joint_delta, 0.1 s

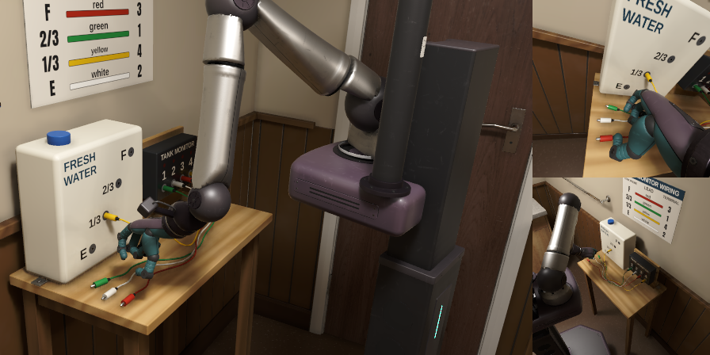R joints -54 59 20 111 65 -56 5, 324 412 864, 16 32 -93, 98 -17 11, 29, tips 16 17 107, 16 77 107, 6 43 74, -10 40 66, -21 39 59. Torso joints 776. Base. Camera -423 996 1420, 56 -75 -35, -78 -62 8

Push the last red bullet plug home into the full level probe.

R536512490524327556551501t500500500i500500500m500500499r500500500l500500500 B500500500
